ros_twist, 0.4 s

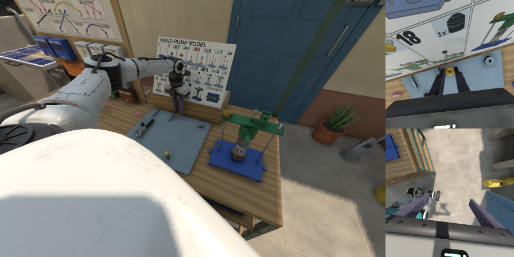R 337 -381 367, 0 0 -100, 0 -100 0, 128. L 512 549 62, 0 1 -100, 24 -97 0, 29. Base. Head 45 46. Camera 127 57 550, 50 49 -71, 70 -71 0

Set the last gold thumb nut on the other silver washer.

right_twist: {linear: {x: 0.000, y: 0.000, z: 0.000}, angular: {x: 0.00, y: 0.00, z: 0.00}}
right_gripper: {position: 0.128}
left_twist: {linear: {x: 0.015, y: -0.194, z: 0.130}, angular: {x: 0.00, y: 0.00, z: 0.51}}
left_gripper: {position: 0.000}
cmd_vel: {linear: {x: 0.000, y: 0.000}, angular: {z: 0.000}}
head: {pan: 0.00, tilt: 0.00}
